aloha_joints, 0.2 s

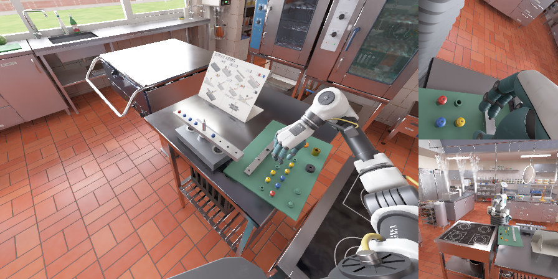R joints 21 58 76 -87 110 86, 371 -400 151, 0 0 -100, -6 100 0, 25, tips 15 27 124, 24 66 125, 6 67 125, -10 41 66, -22 39 59. Torso joints 435. Base. Head -17 44. Camera 72 -30 622, 69 -21 -69, -29 -96 0
[0.374, 1.018, 1.334, -1.522, 1.916, 1.504, 0.26, 0.015, 0.027, 0.124, 0.024, 0.066, 0.125, 0.006, 0.067, 0.125, -0.010, 0.041, 0.066, -0.022, 0.039, 0.059, 0.435, 0.000, 0.000, 0.000, -0.299, 0.759]

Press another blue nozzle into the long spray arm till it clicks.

[0.257, 1.046, 1.286, -1.496, 1.776, 1.465, 0.26, 0.015, 0.027, 0.124, 0.024, 0.067, 0.125, 0.006, 0.067, 0.125, -0.010, 0.041, 0.066, -0.021, 0.039, 0.059, 0.435, 0.000, 0.000, 0.000, -0.298, 0.758]
